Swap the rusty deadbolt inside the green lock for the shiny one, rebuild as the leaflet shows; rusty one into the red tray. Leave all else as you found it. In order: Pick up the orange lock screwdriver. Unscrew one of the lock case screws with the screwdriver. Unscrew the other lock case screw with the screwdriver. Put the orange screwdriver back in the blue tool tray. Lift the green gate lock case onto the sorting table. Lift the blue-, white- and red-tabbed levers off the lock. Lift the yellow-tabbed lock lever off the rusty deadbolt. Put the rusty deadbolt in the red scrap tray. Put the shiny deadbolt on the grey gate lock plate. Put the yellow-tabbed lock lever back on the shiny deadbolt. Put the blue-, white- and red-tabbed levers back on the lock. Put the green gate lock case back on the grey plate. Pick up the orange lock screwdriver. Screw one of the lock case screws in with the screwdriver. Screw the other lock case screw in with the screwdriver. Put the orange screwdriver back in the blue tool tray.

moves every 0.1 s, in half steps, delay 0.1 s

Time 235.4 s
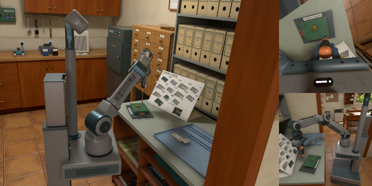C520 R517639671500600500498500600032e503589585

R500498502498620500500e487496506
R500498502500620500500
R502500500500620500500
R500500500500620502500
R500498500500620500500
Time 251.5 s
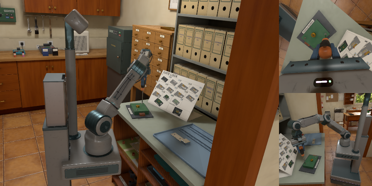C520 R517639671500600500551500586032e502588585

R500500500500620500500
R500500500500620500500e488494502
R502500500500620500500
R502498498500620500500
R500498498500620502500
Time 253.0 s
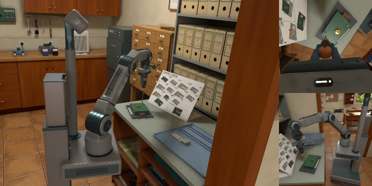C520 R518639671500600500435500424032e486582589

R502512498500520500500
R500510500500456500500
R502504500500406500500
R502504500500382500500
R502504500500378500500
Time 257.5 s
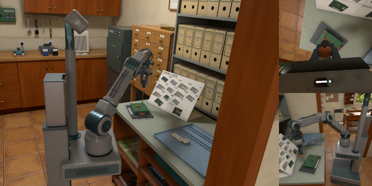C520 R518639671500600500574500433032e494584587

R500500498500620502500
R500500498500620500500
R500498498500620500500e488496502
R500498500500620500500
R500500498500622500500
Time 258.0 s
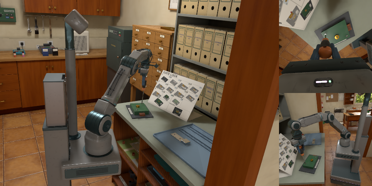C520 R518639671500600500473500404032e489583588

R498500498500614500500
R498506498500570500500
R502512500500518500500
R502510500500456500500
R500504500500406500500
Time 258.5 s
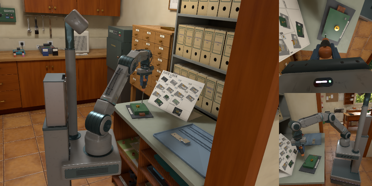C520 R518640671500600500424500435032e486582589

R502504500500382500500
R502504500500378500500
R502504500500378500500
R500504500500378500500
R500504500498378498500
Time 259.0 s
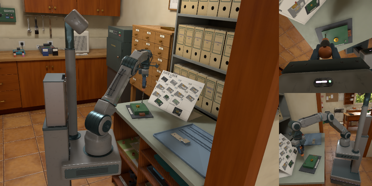C520 R518640671500600501519501402032e490583587

R500504500500376498500e526510496
R502504500498376500500
R502504500498378500500
R500504500500378498500
R500504498500378498500
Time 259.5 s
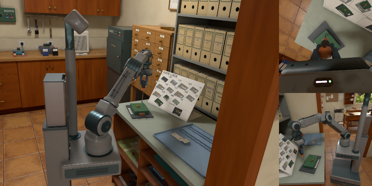C520 R517640671500600500596500473032e496585586

R502504498500378500500
R502504500500378500500
R502504498500376498500
R500504498500376498500e524514498
R502504498500378498500
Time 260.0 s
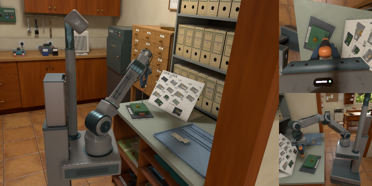C520 R517640671500600500567500575032e500587585

R502504498500378500500
R502504498500378500500
R502504498500378498500
R502504500500378498500
R502504498500386500500
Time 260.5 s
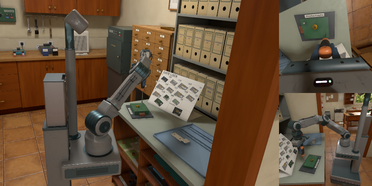C520 R517640671500600500463500593032e505591584

R502504498500426500500e518514499
hold
R500504500500494500500
hold
R502502500
R502490500
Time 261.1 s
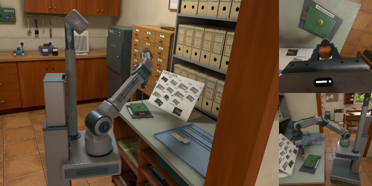C520 R517640670500600500427500569032e508593584

R502476500
R501464496500502498500
R504464487502504498507
R516480465501512494500
R528494440505522491500
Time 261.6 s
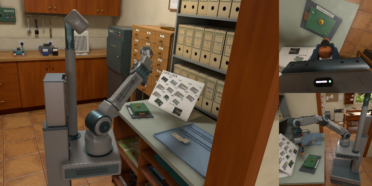C520 R518634670501600500428500570032e506591584

R540504414506530487500
R548504392505538483500
R553506381507542481500
R552506379507542481500e469434388
R552506379507542481500
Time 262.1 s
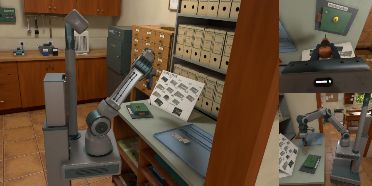C520 R529635646515599503452504587032e507574558

R554506379505542481500
R554506377505542481500
R554506377507544481500
R554506377505544481500
R552508377503542479500
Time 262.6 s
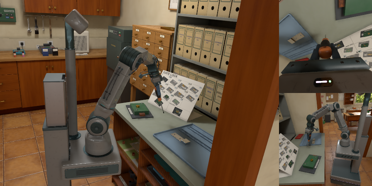C520 R543637614533594500490503599032e490560536

R552514375499542480500
R551516373495542481500
R552518375491542481500
R552520375489542482500
R549522374487542482500
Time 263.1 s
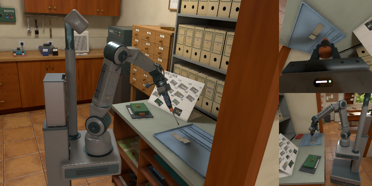C520 R557641581547587483529503596032e475555532

R549524372487542484500
R547522374487542482500e539510481
R547520374487542482500
R547522374487542482500
R546522376489542482500
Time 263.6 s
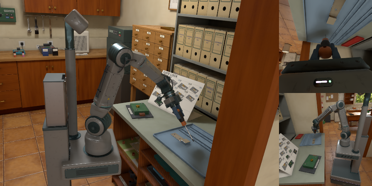C520 R570646547548576455564505577032e482557528

R542522389489538484500
R534524405490532488500
R524542439492522491500
R511560470495512495500
R502564498e549526492
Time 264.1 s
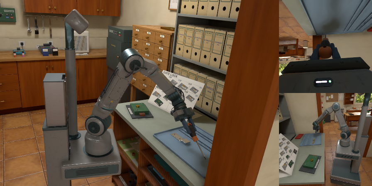C520 R580654520540565436585501553032e496562524

R494558511
R489554518
R486554525
R486558525
R486562523
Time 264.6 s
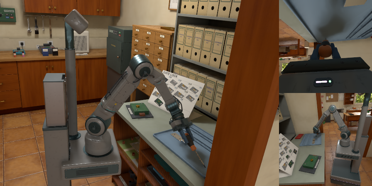C520 R578669523540564434586500552032e507569524

R487560518
R492554514
R495540507
R498526502504500501500e517516495
R500512500e509508492
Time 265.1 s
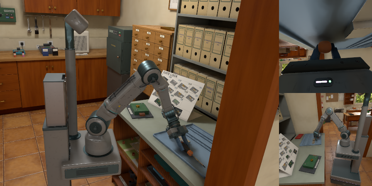C520 R576684527540564434586500552032e517576527

R500502498500500500518e503504495
R500500500
hold
hold
hold
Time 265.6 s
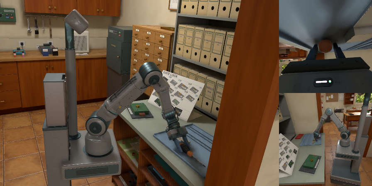C520 R576685527539564434586500552050e518577526

hold
R499488504
R495470509
R490444514
R489428518
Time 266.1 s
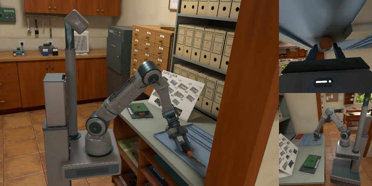C520 R575682528539564434586500552050e516575527

R488432522502500500500
R486448527504502501494
R476472549509504505500
R462490575513506506500
R450500598517506507500e495496519
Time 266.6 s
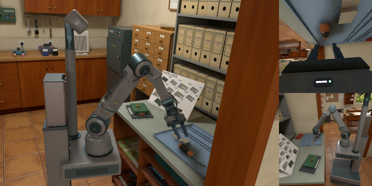C520 R571668535538567436586500551044e504567529

R442500609522506508500e499500520
R441500616522508510500
R441500618522508510500
R441502618522508510500
R439500616524508510500
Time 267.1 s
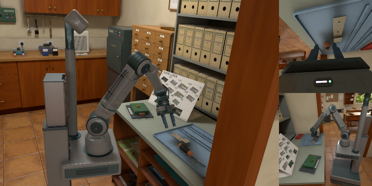C520 R556668564529580448589497545044e504567535

R439500618524508510500e513512528
R439500618522508510500e518516531
R441500618522508510500e518518535
R441500618522506510500e515518538
R441498618524506508500e513520542
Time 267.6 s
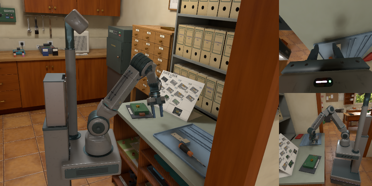C520 R540667595518591464593497538044e507570544

R441498618524508508500e514522544
R439498618522508510500
R441498618522508510500
R441498618522508510500
R441498616522508508500
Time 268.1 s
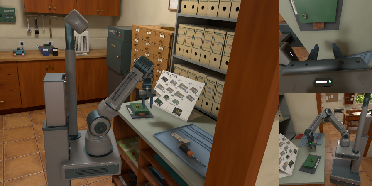C520 R524667627508598482595498531044e510576557

R447498604522506508500e504528548
R454498589519504507500e505526540
R470498564513504506500
R480498540509504503500
R491498518
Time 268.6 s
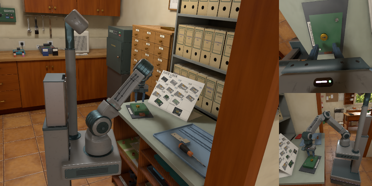C520 R511666652500600498597500526044e510583570

hold
hold
hold
R500516500
R498532500500498500500
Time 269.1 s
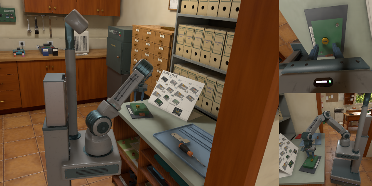C520 R510666654500600500597500525044e510583571

R498546500
R498548500
R500540500
R500528500
R500514500
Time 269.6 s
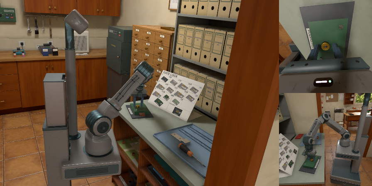C520 R509677655500600499597500526044e511587573

hold
hold
R502498500502500500492
hold
R500500500500500500492
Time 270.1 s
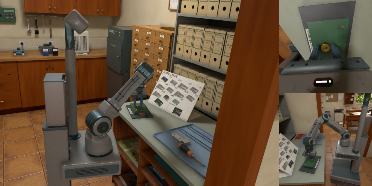C520 R509678655500600500597500526036e512587574

R500500500
R500500500500500500492
hold
hold
hold
R500492498500500500490
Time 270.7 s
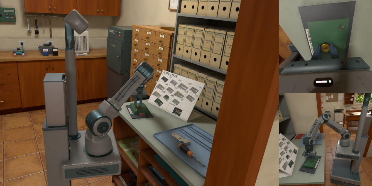C520 R509679655500600500597500526028e512587574

R500486498500500500490
R500486500500500500490
hold
R500496500
hold
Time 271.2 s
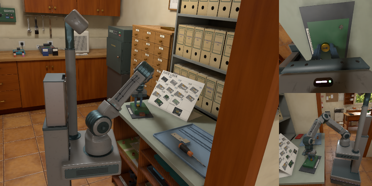C520 R509677655500600500597500526028e511587573

R500494498
R500484500
R500474500
R500462500
R500452498
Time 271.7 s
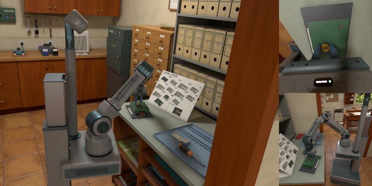C520 R509674655500600500597500526028e511586573

R502452489
R508462476e501482471
R518478450
R528490424
R534494401
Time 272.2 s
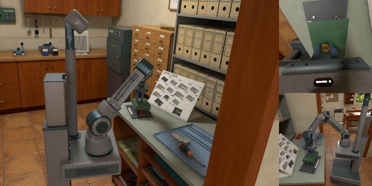C520 R512666647500600500597500526028e510581566

R541496385
R544496377
R543496375e481464404
R538496388e479472414
R534498405
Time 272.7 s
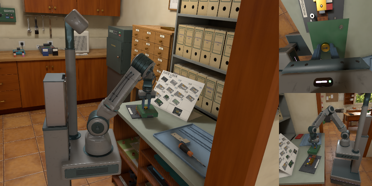C520 R523666617500600500597500526028e507570542

R523510433
R515524457
R509540480
R503550493
R500550500
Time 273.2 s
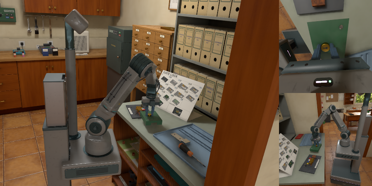C520 R528673604500600500597500526028e506568531

R498540500
R498524500
R500512500
hold
hold
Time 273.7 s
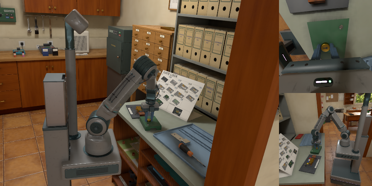C520 R527681604500600500597500526028e510571535

R500500500
hold
hold
R500496500
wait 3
R500500500500500500515
hold
hold
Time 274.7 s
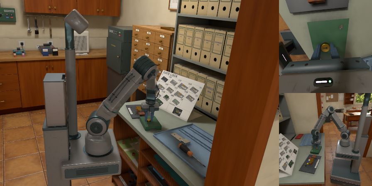C520 R528681604500600500597500526042e511571535

hold
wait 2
R500488500
R498474502
R493462517
R489460540
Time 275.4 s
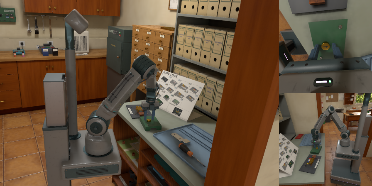C520 R527678604500600500597500525043e509571534

R478474575
R471492602
R466500620
R464500624e522542594
R462500624e517548597
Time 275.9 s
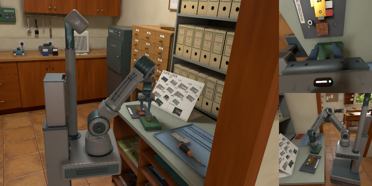C520 R520673628500600499597500526043e511574548

R464502624e507550598
R467500615e496546594
R471500600e492544583
R480500572
R487500545
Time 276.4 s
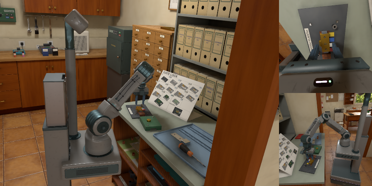C520 R512673658500600499597501526043e512587573

R495498519
hold
R500500500
hold
R500502500
R502512500
R502526500
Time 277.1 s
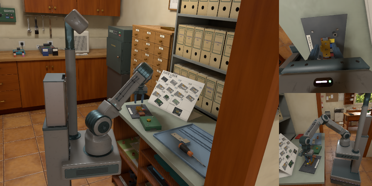C520 R510673662500600500597500526043e511590578

R500540500
R500546500
R500538500
R500524500
R498510498
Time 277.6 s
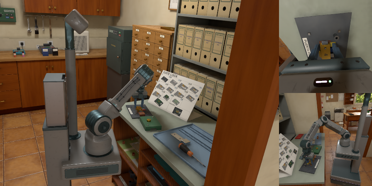C520 R511683662500600500597500526043e512593580

hold
hold
R500500500500500500492
hold
hold
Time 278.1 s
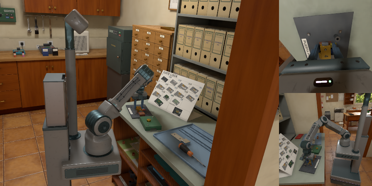C520 R511684662500600500597500526043e512594581

R500498500500500500492
hold
hold
hold
R500498500500500500492
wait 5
R500496500
hold
hold
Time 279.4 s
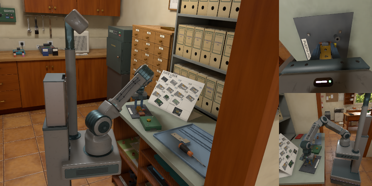C520 R511684662500600500597500526032e512594581

R500498498
R500496498500500500490
R500488498
R500476500
R500466500
R504458499
R518466499
